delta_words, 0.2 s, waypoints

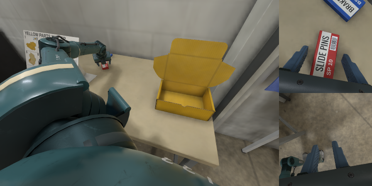R 503 310 -127, 14 98 11, 61 0 -80, 29. L -271 430 771, -17 81 56, 95 -2 33, 74. Base. Head 54 44. Camera 459, 0 69 72, 100 0 0

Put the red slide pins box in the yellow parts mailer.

R right 0 L left 2 down 7 away 4 B500500500 E499500
